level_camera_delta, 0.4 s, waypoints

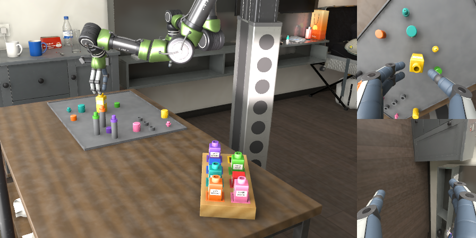R -66 454 2176, -33 77 54, -40 -63 66, 126, tips 0 -75 146, 12 74 147, -12 74 147. L -311 468 1538, -1 100 -3, 25 3 97, 46, tips 0 32 146, 12 -31 147, -12 -31 146. Base. Camera 574, 1 36 93, 100 -2 0

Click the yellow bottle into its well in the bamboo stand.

R500500500 L500536498500500500501t500500500i500500500m500500500 B500500500
